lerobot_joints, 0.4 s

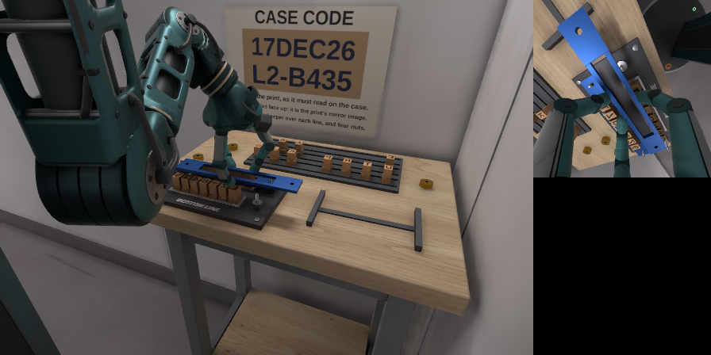R joints -64 -5 122 -43 -102 -113, 272 216 72, 5 3 -100, -96 29 -4, 41, tips 0 -27 151, 29 17 153, -22 13 151. Torso joints 770. Base. Camera 114 -286 354, 34 80 -50, 92 -40 -1
{"j1.pos": -64.0, "j2.pos": -4.8, "j3.pos": 122.0, "j4.pos": -42.6, "j5.pos": -102.1, "j6.pos": -113.3, "grip.pos": 28, "thumb_x.pos": 0.0, "thumb_y.pos": -27.4, "thumb_z.pos": 151.2, "index_x.pos": 28.7, "index_y.pos": 16.5, "index_z.pos": 152.5, "middle_x.pos": -22.4, "middle_y.pos": 12.9, "middle_z.pos": 150.8, "t1.pos": 770.2, "forward.pos": 0.0, "left.pos": 0.0, "turn_left.pos": 0.0}

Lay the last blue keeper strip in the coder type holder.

{"j1.pos": -76.9, "j2.pos": -3.6, "j3.pos": 120.3, "j4.pos": -45.5, "j5.pos": -109.5, "j6.pos": -103.3, "grip.pos": 18, "thumb_x.pos": 0.0, "thumb_y.pos": -23.3, "thumb_z.pos": 149.8, "index_x.pos": 16.9, "index_y.pos": 9.7, "index_z.pos": 147.8, "middle_x.pos": -15.2, "middle_y.pos": 9.1, "middle_z.pos": 147.9, "t1.pos": 770.2, "forward.pos": 0.0, "left.pos": 0.0, "turn_left.pos": 0.0}
